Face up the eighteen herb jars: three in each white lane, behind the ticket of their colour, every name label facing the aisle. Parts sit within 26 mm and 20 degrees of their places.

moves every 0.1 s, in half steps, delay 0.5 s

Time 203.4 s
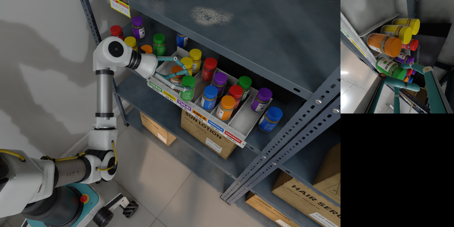C559 R513666387580559513560422484065t500554654i516509700m461521700e443679307

R417498537500450500500e501508463
R422500545500446500500e514504464
R438500552500446500500
R453500557500444500500
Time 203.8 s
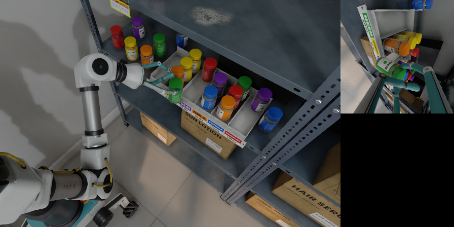C559 R499666386574559533563422500065t500554654i516509700m461521700e440684295

R475500562500444500500
R498500564500442500500
R526502563500444500500
R551502563500444500500
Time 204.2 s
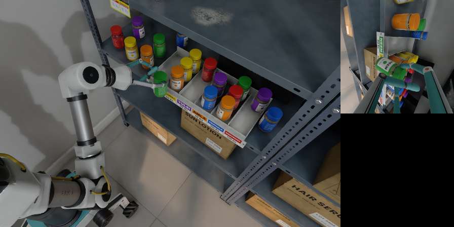C559 R484666395560559554560422519065t500554654i516509700m461521700e441685290

R569502567500446500500
R581502572501448501500
R586502577501450501500
R586504577503454500500
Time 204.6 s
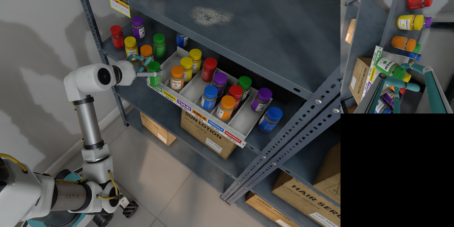C559 R482667407539560570550422538065t500554654i516509700m461521700e450682286

R581504575503458500500
R573508568503462500500
R560510559503468500500
R547512546500476500500
